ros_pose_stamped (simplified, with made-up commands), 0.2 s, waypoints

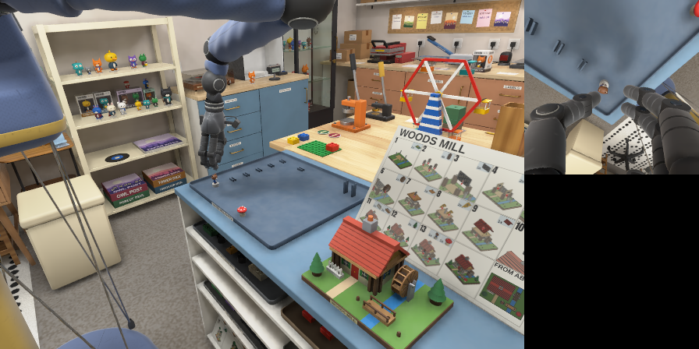R 575 -178 116, -6 11 -99, -89 -45 1, 33, tips 0 -28 177, 15 27 178, -15 27 178. Camera -47 -1036 544, 63 64 -43, 69 -72 -7
pose: {position: {x: 0.5753, y: -0.1780, z: 0.1160}, orientation: {x: -0.850, y: 0.522, z: 0.056, w: 0.031}}
gripper: {position: 0.0329}
thumb: {thumb_x: 0.0000, thumb_y: -0.0285, thumb_z: 0.1769}
index: {index_x: 0.0152, index_y: 0.0274, index_z: 0.1783}
middle: {middle_x: -0.0152, middle_y: 0.0265, middle_z: 0.1782}

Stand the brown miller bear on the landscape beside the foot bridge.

pose: {position: {x: 0.5824, y: -0.1513, z: 0.1087}, orientation: {x: -0.870, y: 0.489, z: 0.061, w: 0.030}}
gripper: {position: 0.0331}
thumb: {thumb_x: 0.0000, thumb_y: -0.0284, thumb_z: 0.1769}
index: {index_x: 0.0152, index_y: 0.0281, index_z: 0.1777}
middle: {middle_x: -0.0152, middle_y: 0.0265, middle_z: 0.1783}
